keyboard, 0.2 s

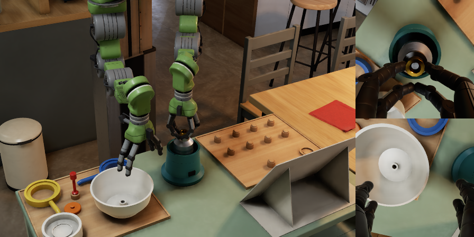R -102 961 1291, 0 100 0, 66 0 75, 126, tips 18 -74 147, 18 74 147, -18 74 147, -18 -74 147. L 33 959 1438, 0 100 0, 95 0 -32, 23, tips 18 19 146, 18 -19 147, -18 -7 142, -18 6 143. Base. Camera 1144, 1 53 85, 100 -2 0

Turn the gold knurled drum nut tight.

L> a6 w4 e25 x15
